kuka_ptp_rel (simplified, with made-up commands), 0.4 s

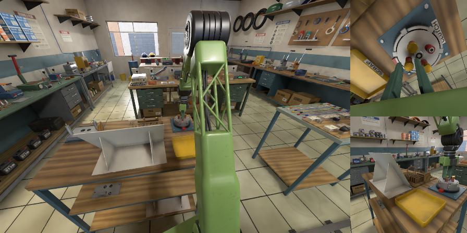R joints 16 29 108 0 43 -74, 754 -201 96, 0 0 -100, 85 -53 0, 28. Torso joints 540. Base. Head -22 32. Camera 23 161 623, 78 -31 -54, -37 -93 0

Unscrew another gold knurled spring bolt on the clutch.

PTP_REL {A1 0.02, A2 0.01, A3 -0.04, A4 0.10, A5 0.10, A6 35.45}
